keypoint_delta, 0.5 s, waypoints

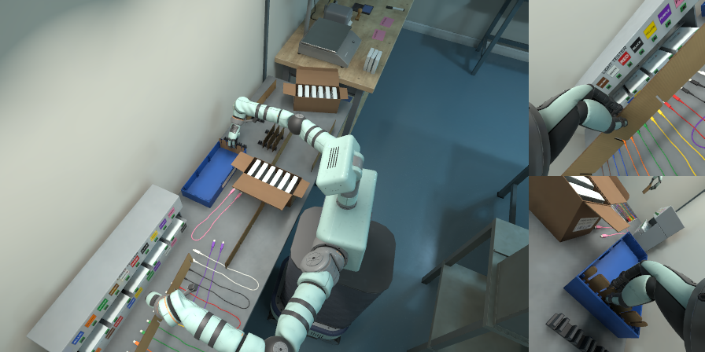R -110 1284 1100, -5 100 -3, -43 -5 -90, 1, tips 13 33 105, 20 47 106, 5 46 105. L -287 1105 281, 0 100 0, 91 0 -40, 0, tips 12 -34 104, 19 -45 106, 5 -44 106. Base. Camera 1348, 3 81 58, 100 -3 0

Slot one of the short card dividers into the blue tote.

R500500500506500512495499489t500493499i500506500m500507500 L500500500504500498496500502t500491497i500504498m500505498
